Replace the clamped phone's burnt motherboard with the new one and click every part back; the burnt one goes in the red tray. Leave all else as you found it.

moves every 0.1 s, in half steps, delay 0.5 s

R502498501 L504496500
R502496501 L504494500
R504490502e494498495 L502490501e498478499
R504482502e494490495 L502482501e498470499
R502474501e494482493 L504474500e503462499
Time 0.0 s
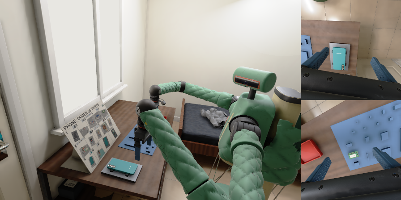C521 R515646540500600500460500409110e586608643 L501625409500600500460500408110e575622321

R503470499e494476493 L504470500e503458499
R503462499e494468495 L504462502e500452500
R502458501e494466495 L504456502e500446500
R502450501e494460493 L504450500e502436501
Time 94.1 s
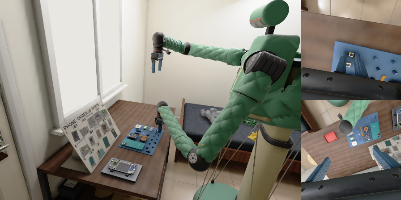C521 R515556540500600500460500409110e586518642 L531677538500600499469499405017e576644423

L489458478
L473460457500500500497
L458472434500500500497
L451482421
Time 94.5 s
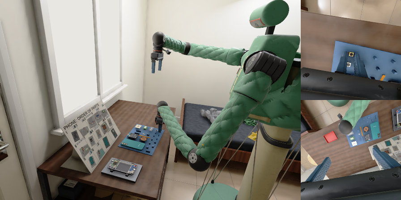C521 R515556540500600500460500409110e586518642 L531676538500600499469499405017e576644423

L445486416500498500500
L445488414e481470437
L445492416
L445492416
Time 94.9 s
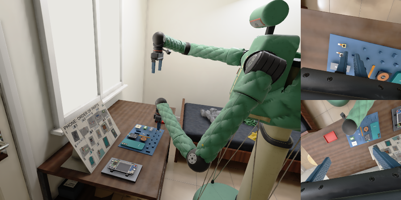C521 R515556540500600500460500409110e586518642 L526668532500600500469500405016e573642419

L447492414
L447492414
L448494418500498500500
L445496416
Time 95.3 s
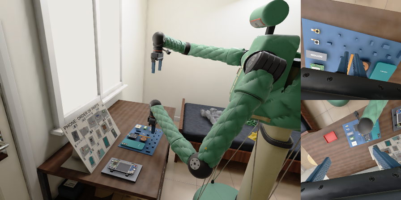C521 R515556540500600500460500409110e586518642 L514666513500600500470500405014e571637405

L445496416
L445496416
L445496416499498502500
L450496419
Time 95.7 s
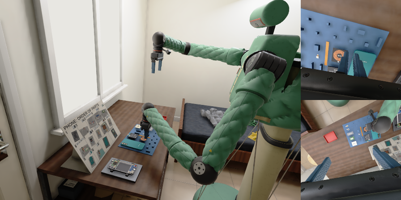C521 R515556540500600500460500409110e586518642 L502665494500600500470500405014e569630390

L448496418
L445496416
L446498418500498500500
L447500416
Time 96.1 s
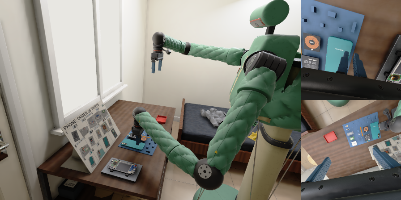C521 R515556540500600500460500409110e586518642 L490665475500600500471500404014e569623378

L447500416
L451500421
L451500425
L461504437
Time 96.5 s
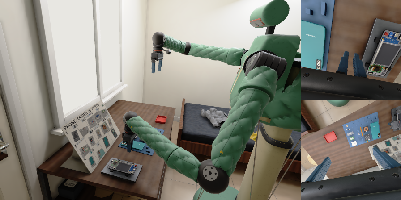C521 R515556540500600500460500409110e586518643 L478665457500600500471500404014e569616369

L472510453
L483510473500498502500
L495506489
L502502500
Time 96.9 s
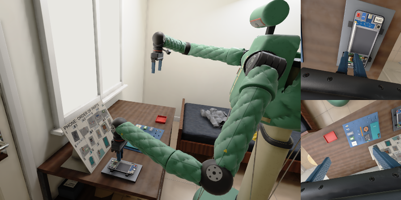C521 R515556540500600500460500409110e586518643 L466666438500600500472500404014e568610363

L502500501
hold
hold
hold
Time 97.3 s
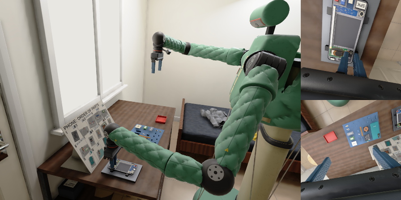C521 R515556540500600500460500409110e587518643 L460669429500600500473500404014e567608360

hold
hold
L505494503
hold
L504496501
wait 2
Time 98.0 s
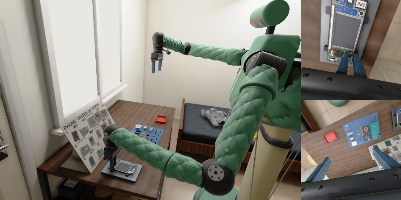C521 R515556540500600500460500409110e587518643 L460669429500600500473500404014e567608360

L502500501
L504504501
L504504501
L502504500
L502502500
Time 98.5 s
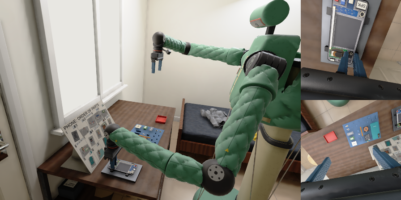C521 R515556540500600500460500409110e587518643 L460669429500600500473500404014e568608360

L502500500
hold
hold
hold
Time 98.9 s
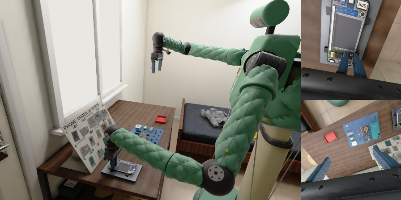C521 R515556540500600500460500409110e587518643 L460671429500600500473500404014e568608361

L504496501500500500486
hold
hold
hold
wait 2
